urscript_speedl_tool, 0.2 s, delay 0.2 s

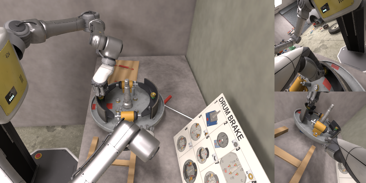R 22 725 470, 0 100 1, 11 -1 99, 39, tips 31 105 101, 29 155 105, 5 166 109, -19 156 105. L -169 644 729, 1 100 -1, 47 1 88, 0, tips 17 -41 134, 18 -56 135, 7 -47 80, -11 -43 71. Base. Camera 804, 0 65 76, 100 0 0

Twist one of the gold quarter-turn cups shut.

speedl(in_tool([0.000, 0.003, 0.000, 0.00, 0.00, 0.00]), a=5) # right
rq_move(165) # right
set_thumb([0.000, 0.000, 0.000]) # right
set_index([0.000, 0.000, 0.000]) # right
set_middle([0.000, 0.000, 0.000]) # right
set_ring([0.000, 0.000, 0.000]) # right
speedl(in_tool([-0.006, 0.004, -0.046, 0.01, -0.02, -0.78]), a=5) # left
rq_move(240) # left
set_thumb([0.000, 0.000, 0.000]) # left
set_index([0.000, -0.008, 0.001]) # left
set_middle([0.000, 0.000, 0.000]) # left
set_ring([0.000, 0.000, 0.000]) # left
set_base([0.000, 0.000, 0.00])
